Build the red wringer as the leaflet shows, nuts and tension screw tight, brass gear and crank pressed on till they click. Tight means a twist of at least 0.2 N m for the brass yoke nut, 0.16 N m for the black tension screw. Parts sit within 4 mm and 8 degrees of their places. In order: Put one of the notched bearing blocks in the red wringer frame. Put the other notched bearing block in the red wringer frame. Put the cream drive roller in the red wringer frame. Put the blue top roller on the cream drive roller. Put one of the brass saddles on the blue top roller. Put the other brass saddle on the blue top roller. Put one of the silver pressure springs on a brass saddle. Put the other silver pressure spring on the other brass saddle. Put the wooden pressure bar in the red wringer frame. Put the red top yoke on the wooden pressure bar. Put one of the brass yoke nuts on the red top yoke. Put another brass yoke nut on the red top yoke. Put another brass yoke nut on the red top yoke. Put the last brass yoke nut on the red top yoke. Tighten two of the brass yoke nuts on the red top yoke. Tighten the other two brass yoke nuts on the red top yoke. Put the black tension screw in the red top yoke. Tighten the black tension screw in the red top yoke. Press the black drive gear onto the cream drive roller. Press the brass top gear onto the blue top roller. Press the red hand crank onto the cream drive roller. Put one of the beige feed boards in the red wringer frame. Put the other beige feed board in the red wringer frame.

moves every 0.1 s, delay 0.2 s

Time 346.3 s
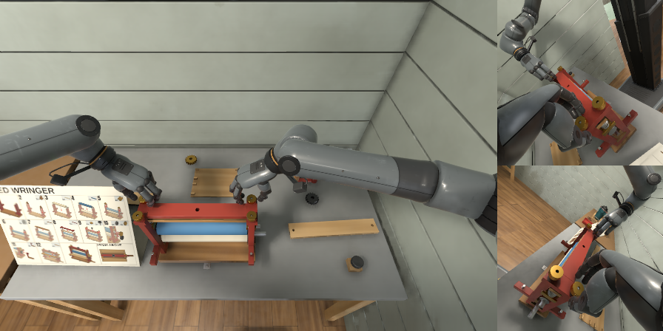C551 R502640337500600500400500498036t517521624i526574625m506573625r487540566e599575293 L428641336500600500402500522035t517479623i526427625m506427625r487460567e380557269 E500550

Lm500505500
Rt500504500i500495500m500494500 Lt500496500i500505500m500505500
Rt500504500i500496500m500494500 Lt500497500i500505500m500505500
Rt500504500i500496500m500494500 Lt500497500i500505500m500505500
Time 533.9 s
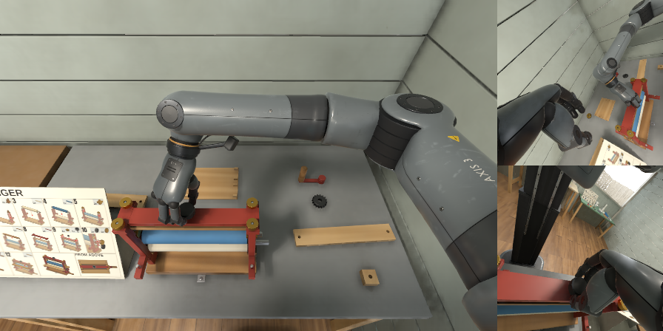C551 R466618316500600500451500413030t516524623i526572625m506570624r487540561e558557313 L413540312500600500443500418037t517480624i526426625m506426625r487460567e386521210 E500550

R500500500501544501500t503520495i499489498m500492498r500501498
R500500500500541500500t503524493i499487497m500491497r500501499
R499500500500539500500m500490497r500501499e518495495
R499500499500538501500t503523493r500501499
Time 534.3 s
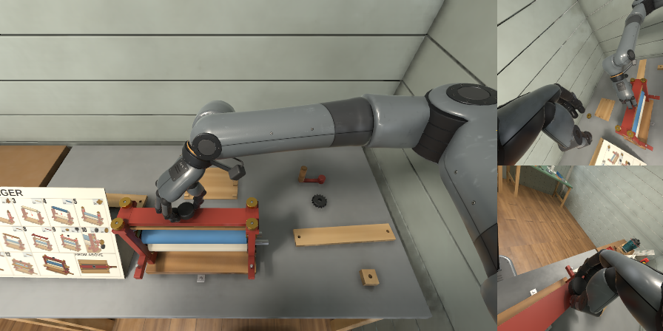C550 R466618316501600501406501466030t516525623i526572625m506570624r487541558e574549312 L413540312500600500443500418037t517480624i526426625m506426625r487460567e385521211 E500550

R499499499500539501500m500491497r500501499
R498500499500542500500
R498500499500545500500t504521494i499488497m500492497
R498499499501547501500
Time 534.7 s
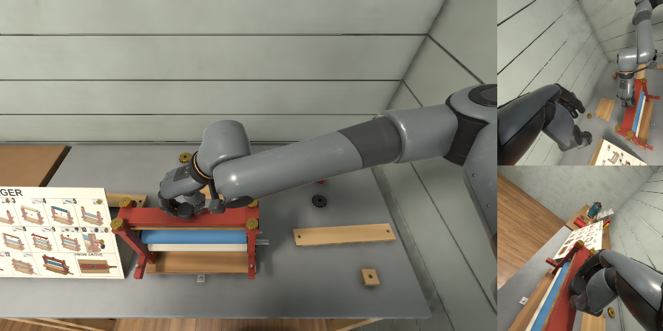C551 R466617315501600500403501524030t516524623i526571625m506570624r486543556e578556310 L413540312500600500443500418037t517480624i526426625m506426625r487460567e385521210 E500550

R497499500501549500500
R497499500500549500500e463522502
R497499500500543500500t504520495i499490498m500493498
R497499500501534499500
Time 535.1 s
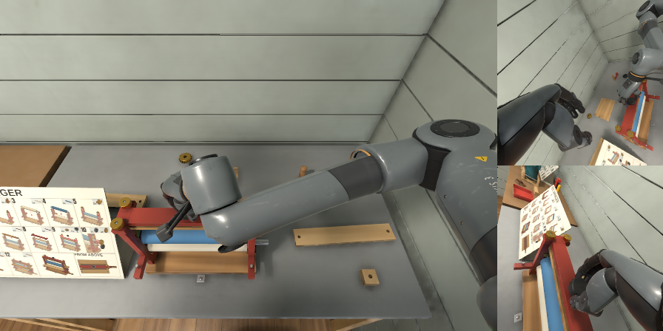C551 R465618315500600499443501582030t515524623i526571625m506570624r486543556e568568310 L413540312500600500443500418037t517480624i526426625m506426625r487460567e385521210 E500550

R497499500501522499500
hold
R498499501500502499500t506520494
Rt506520495
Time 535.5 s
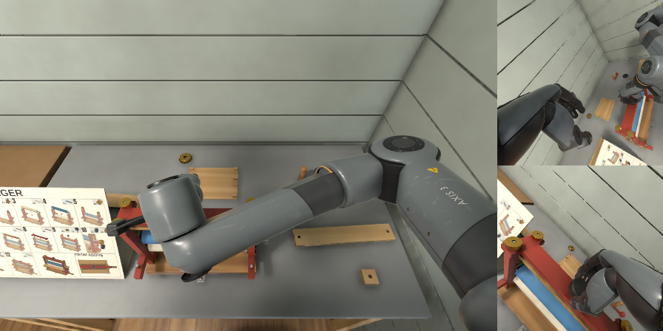C551 R465618315499600500482500598030t514524623i526571625m506570624r486543556e560573309 L413540312500600500443500418037t517480624i526426625m506426625r487460567e385521210 E500550

Rt506520495
Rt503510498i500495499m500496499
Rt499500500i500499500m500500501
Rt499499500i500501500m500501500
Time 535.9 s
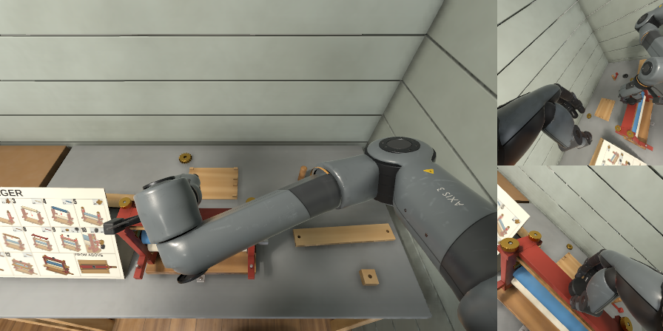C551 R465618315500600500483500599030t515523623i526571625m506570624r486543556e559573309 L413540312500600500443500418037t517480624i526426625m506426625r487460567e385521210 E500550

Rt500499500i500502500m500502500
Rt501499500i500503500m500502499
Rt501499500i500504500m500503500
Rt502493500i501507500m500508500r500499504
Rt502493500m500506500r500499505
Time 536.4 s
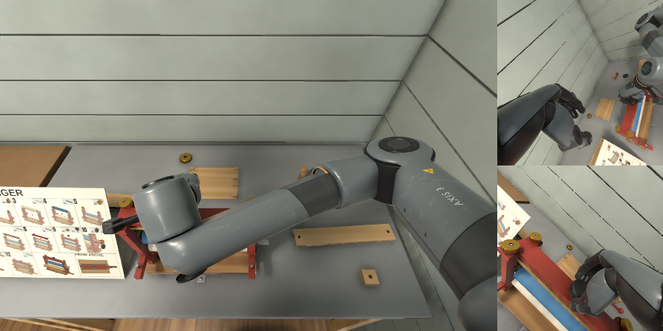C551 R465618315500600500483500599036t514520623i526573625m506572624r486543556e559573309 L413540312500600500443500418037t517480624i526426625m506426625r487460567e386521210 E500550

Rt502495500i500503500r500499505
Rr500499505
Rr500499505
Rr500499505
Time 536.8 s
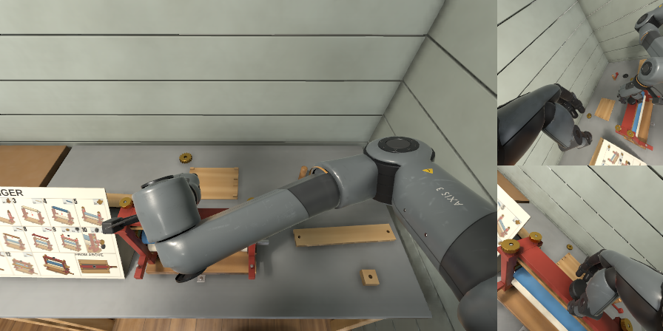C551 R465618315500600500483500599048t516514623i526579625m506579624r487542561e559573309 L413540312500600500443500418037t517480624i526426625m506426625r487460567e386521210 E500550

R500500500500495500500
R500500500500485500500
R501500500500472500500e526485502
R502500500500460500500
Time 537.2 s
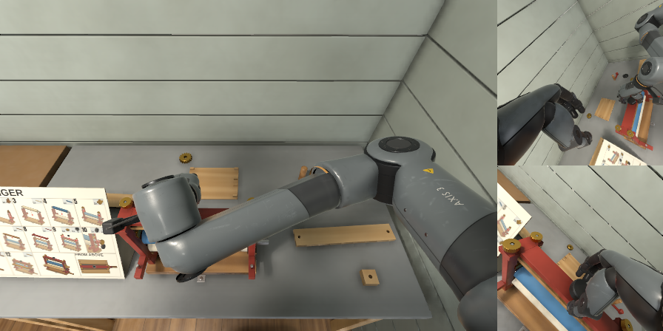C551 R465618315500600500480500598048t517514623i526579625m506579624r487540566e560573309 L413540312500600500443500418037t517480624i526426625m506426625r487460567e386521210 E500550

R502500500500454500500
R502500500499452500500e533478498
R501499501499452501500
R501499501499453501500
